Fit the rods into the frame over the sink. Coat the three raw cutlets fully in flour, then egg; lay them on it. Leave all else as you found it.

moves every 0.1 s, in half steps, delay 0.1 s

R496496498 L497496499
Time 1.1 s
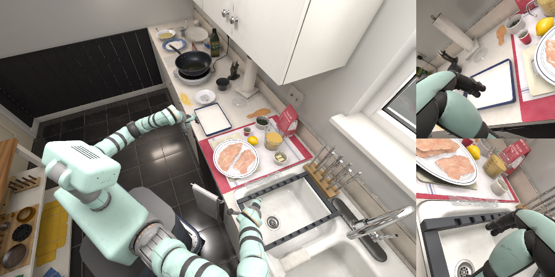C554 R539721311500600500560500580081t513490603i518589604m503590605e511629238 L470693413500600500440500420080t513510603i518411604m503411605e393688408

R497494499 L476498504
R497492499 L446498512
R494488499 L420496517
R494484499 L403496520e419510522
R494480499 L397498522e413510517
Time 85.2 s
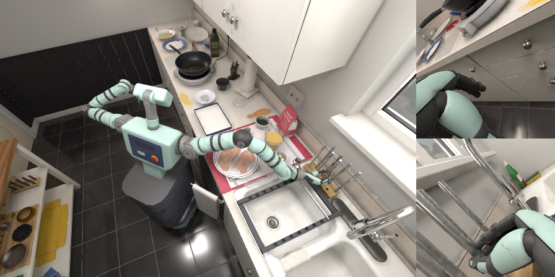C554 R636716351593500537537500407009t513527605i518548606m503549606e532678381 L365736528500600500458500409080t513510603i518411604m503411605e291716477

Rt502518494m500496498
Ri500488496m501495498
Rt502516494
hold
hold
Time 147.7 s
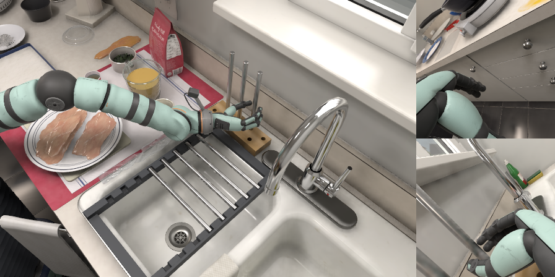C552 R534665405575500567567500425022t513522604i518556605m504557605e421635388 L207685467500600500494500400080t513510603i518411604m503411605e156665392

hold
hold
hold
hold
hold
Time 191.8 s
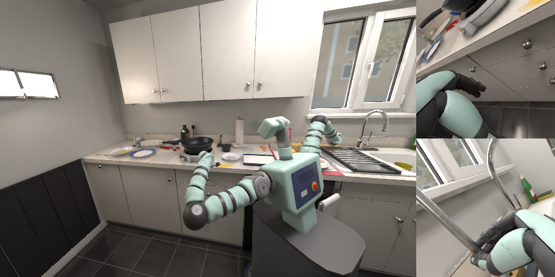C516 R770590551511517598598483492007t513530604i519550605m504551605e688547489 L483621443500600500550500414080t513510603i518411604m503411605e482601353

R507506423469474476500
R507508425469474476500
R507508425468474478500
R505508424468474478500
R505512424468474478500
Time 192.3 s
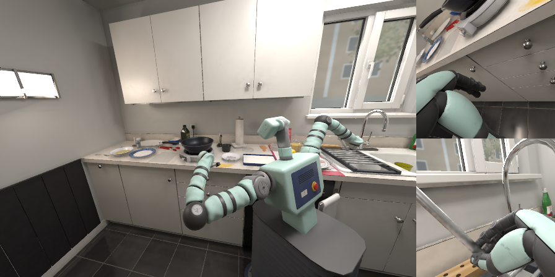C516 R770594529494546589590465524007t513530604i519550605m504551605e691547486 L483621443500600500550500414080t513510603i518411604m503411605e482601353

R507512425469474476500e526524506
R507514425469474476500e528528511
R504516426469474476500e529528503
R506518427470474477500
R506520427470474477500
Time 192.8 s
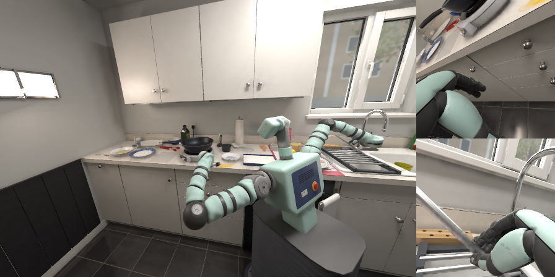C516 R771600508487573567572460557007t513530604i519550605m504551605e699553486 L483621443500600500550500414080t513510603i518411604m503411605e482601353

R503522428469474476500e533548514
R503526430469476476500e537574530
R505528429469476476500e541582521
R505528424469474476500
R502528425470474479500
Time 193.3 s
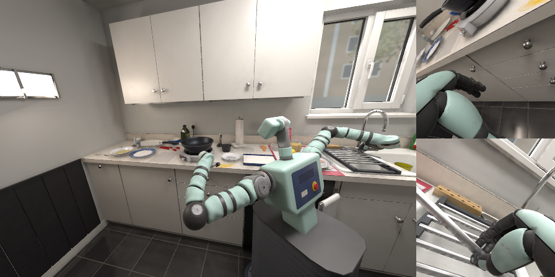C516 R772608487492592539546469583007t513530604i519550605m504551605e708569490 L483621443500600500550500414080t513510603i518411604m503411605e482601353

R500528435473478482500
R501528449478482485500
R499528470489490491500
R501526487495496496500e501500498
R500516494e499496497
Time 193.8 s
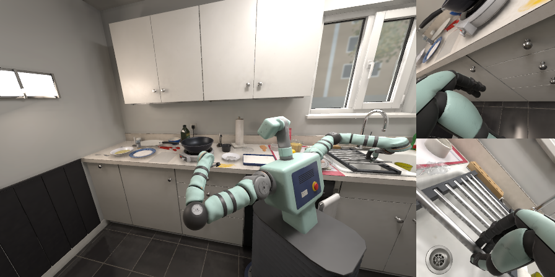C516 R772617471502599517526483595007t513530604i519550605m504551605e714579487 L483621443500600500550500414080t513510603i518411604m503411605e482601353

R500504496e500496500
hold
hold
hold
R502506501500496500500
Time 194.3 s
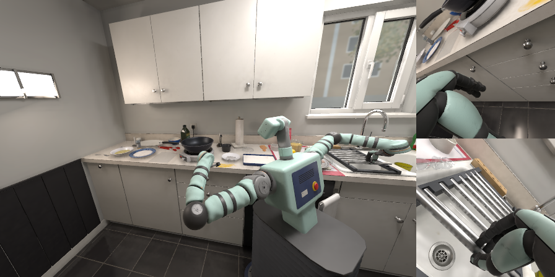C516 R772619471503599516526484595007t513530604i519550605m504551605e714578487 L483621443500600500550500414080t513510603i518411604m503411605e482601353

R502514501500494500500
R501516498
R501516498
R499514497
R499510497
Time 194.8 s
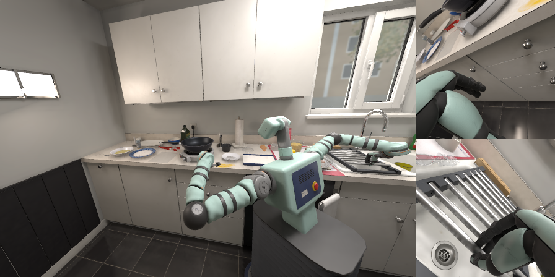C516 R773623471502599516523484596007t513530604i519550605m504551605e715580487 L483621443500600500550500414080t513510603i518411604m503411605e482601353

R501506498
hold
hold
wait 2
Rt501510496i499493497m500496498
Rt500504499i500498499m500499499
